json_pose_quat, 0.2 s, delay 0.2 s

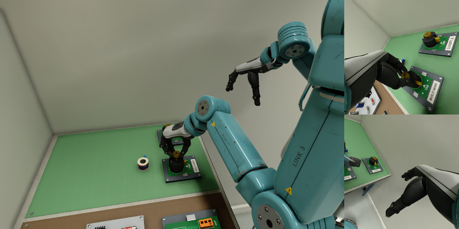R 346 27 1081, 0 0 -100, 100 0 0, 96, tips 15 -12 123, 21 106 124, 4 106 125. L 372 273 934, 0 0 -100, -81 -58 0, 16, tips 16 -29 124, 24 -60 126, 7 -60 125. Base. Camera -52 565 1434, 69 -45 -56, -56 -83 -1
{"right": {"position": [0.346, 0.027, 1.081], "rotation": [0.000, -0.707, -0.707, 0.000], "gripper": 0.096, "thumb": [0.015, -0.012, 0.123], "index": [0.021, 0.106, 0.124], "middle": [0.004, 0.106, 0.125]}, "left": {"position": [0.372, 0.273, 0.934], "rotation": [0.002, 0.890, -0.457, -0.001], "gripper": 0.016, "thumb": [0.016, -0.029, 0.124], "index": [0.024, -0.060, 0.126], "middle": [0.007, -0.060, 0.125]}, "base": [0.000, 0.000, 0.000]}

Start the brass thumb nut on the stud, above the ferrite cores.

{"left": {"position": [0.372, 0.274, 0.926], "gripper": 0.001, "thumb": [0.017, -0.041, 0.121], "index": [0.023, -0.053, 0.124], "middle": [0.006, -0.054, 0.123]}}
